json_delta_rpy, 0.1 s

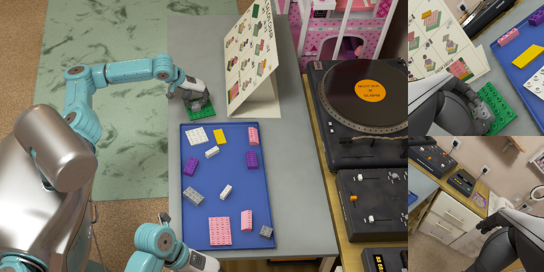R 533 -131 250, 0 0 -100, 100 0 0, 96, tips 15 -12 123, 21 106 124, 4 106 125. L 369 618 33, 1 -1 -100, -88 -47 -1, 25, tips 15 -27 124, 21 -67 125, 5 -68 125. Base. Camera 614 -685 1500, -10 62 -78, 98 18 2

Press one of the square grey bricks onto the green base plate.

{"left": {"position": {"x": -0.2, "y": 0.2, "z": -1.2}, "grip": 0.11}}
